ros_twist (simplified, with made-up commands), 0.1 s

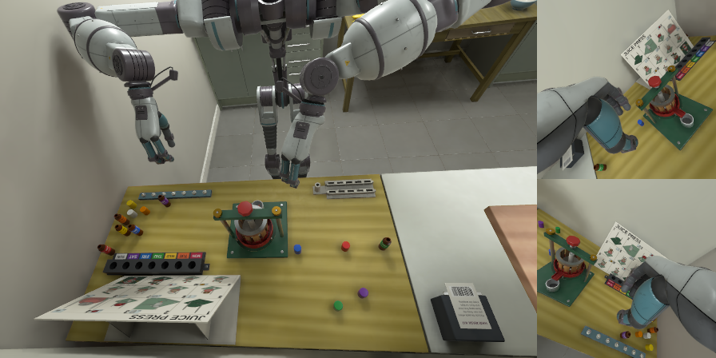R 539 -352 345, -1 0 -100, 100 -2 -1, 40, tips 21 28 153, 34 89 155, 9 88 154. L 627 54 322, 1 -1 -100, -94 35 -1, 60, tips 21 -18 153, 34 -98 155, 9 -98 155. Base. Camera 1045 54 899, -55 -12 -82, -2 99 -13

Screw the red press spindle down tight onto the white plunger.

right_twist: {linear: {x: 0.000, y: 0.000, z: 0.000}, angular: {x: 0.00, y: 0.00, z: 0.00}}
right_gripper: {position: 0.041}
right_thumb: {thumb_x: 0.000, thumb_y: 0.000, thumb_z: 0.000}
right_index: {index_x: 0.000, index_y: 0.000, index_z: 0.000}
right_middle: {middle_x: 0.000, middle_y: 0.000, middle_z: 0.000}
left_twist: {linear: {x: -0.104, y: 0.212, z: 0.033}, angular: {x: 0.00, y: -0.02, z: 0.48}}
left_gripper: {position: 0.059}
left_thumb: {thumb_x: 0.000, thumb_y: 0.000, thumb_z: 0.000}
left_index: {index_x: 0.000, index_y: 0.000, index_z: 0.000}
left_middle: {middle_x: 0.000, middle_y: 0.000, middle_z: 0.000}
cmd_vel: {linear: {x: 0.000, y: 0.000}, angular: {z: 0.00}}
